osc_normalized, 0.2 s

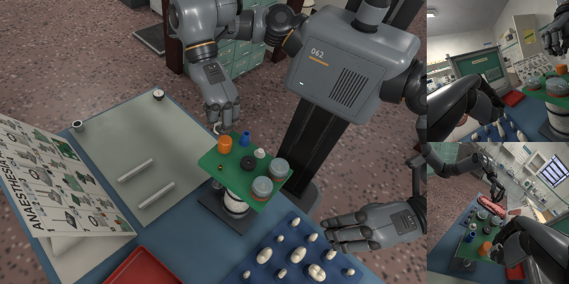R 500 -120 295, 1 2 -100, 36 93 3, 10, tips 17 34 123, 25 60 124, 6 60 125, -14 43 56. L 529 177 236, 23 -53 -82, -84 32 -44, 0, tips 15 -38 123, 24 -49 124, 6 -50 124, -13 -51 121. Base. Camera 849 101 723, -53 -35 -77, -62 78 7

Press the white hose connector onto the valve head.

[-0.114, 0.211, -0.015, 0.009, -0.009, -0.201, 1.00, 0.000, 0.000, 0.000, 0.000, 0.000, 0.000, 0.000, 0.000, 0.000, 0.000, 0.000, 0.000, 0.000, 0.000, 0.000, 0.000, 0.000, 0.000, 1.00, 0.000, 0.000, 0.000, 0.000, 0.000, 0.000, 0.000, 0.000, 0.000, 0.000, 0.000, 0.000, 0.000, 0.000, 0.000]
